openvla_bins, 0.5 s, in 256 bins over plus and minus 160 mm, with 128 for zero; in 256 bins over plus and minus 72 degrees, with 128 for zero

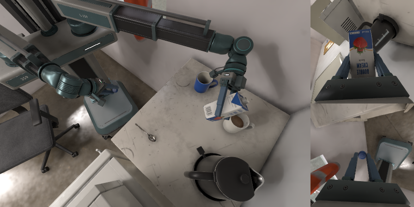R -203 -67 700, 35 -4 94, -71 64 29, 26. L 231 38 489, -28 96 -5, 75 25 61, 54. Camera 1585, -6 -42 -90

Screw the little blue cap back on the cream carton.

142 131 122 130 130 127 64 105 119 178 145 158 128 163
